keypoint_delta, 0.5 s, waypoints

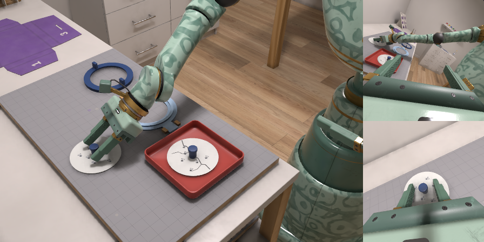R -212 629 620, -71 60 -37, -46 1 89, 48. L 280 409 514, -62 7 78, 72 -33 61, 110. Camera 671, -1 66 75, 100 1 0

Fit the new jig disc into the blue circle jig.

R500500500479501543523500457 L500500500
